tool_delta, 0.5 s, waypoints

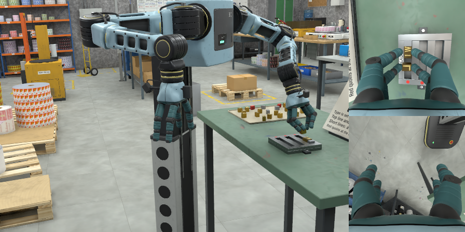R -13 299 999, 0 100 0, 46 0 89, 112, tips 19 -66 131, 19 66 131, -19 66 131, -19 -66 131. L 482 433 1423, 21 90 -38, -96 12 -25, 15, tips 19 16 131, 19 -16 131, -19 -17 131, -19 16 131. Base. Camera 1369, -1 25 97, 100 4 0

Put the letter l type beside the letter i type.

R501501500500500500500t500500500i500500500m500500500r500500500 L503500502501500500501t500500500i500500500m500508497r500491498 B500500500
